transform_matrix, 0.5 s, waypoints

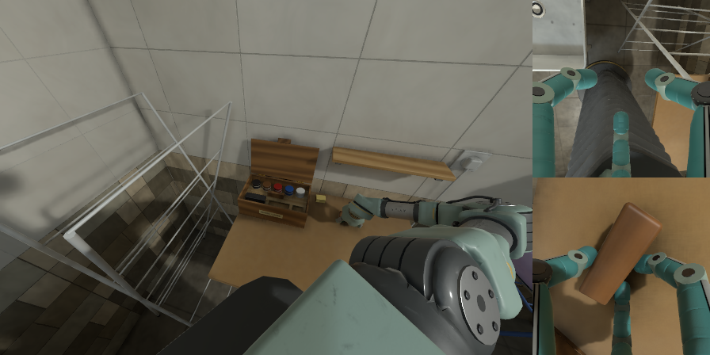R 237 -644 25, 22 -39 -90, -52 73 -44, 36, tips 0 -35 147, 17 12 146, -19 12 146. L 331 298 516, 26 0 -97, 91 -34 24, 55, tips 0 35 147, 30 -18 147, -31 -18 147. Base. Head -38 42. Camera 89 -52 719, 58 -46 -67, -61 -79 0
right matrix: -0.826 -0.521 0.217 0.237 -0.563 0.731 -0.386 -0.644 0.042 -0.441 -0.897 0.025; gripper: 0.036; thumb: 0.000 -0.035 0.147; index: 0.017 0.012 0.146; middle: -0.019 0.012 0.146
left matrix: 0.331 0.908 0.258 0.331 0.939 -0.343 0.000 0.298 0.088 0.242 -0.966 0.516; gripper: 0.055; thumb: 0.000 0.035 0.147; index: 0.030 -0.018 0.147; middle: -0.031 -0.018 0.147
base: 0.000 0.000 0.000
head: -0.662 0.735

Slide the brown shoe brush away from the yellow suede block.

right matrix: -0.826 -0.521 0.216 0.237 -0.563 0.732 -0.385 -0.644 0.042 -0.440 -0.897 0.025; gripper: 0.053; thumb: 0.000 -0.034 0.146; index: 0.031 0.017 0.147; middle: -0.031 0.018 0.147
left matrix: 0.331 0.908 0.258 0.332 0.940 -0.342 -0.001 0.298 0.087 0.242 -0.966 0.516
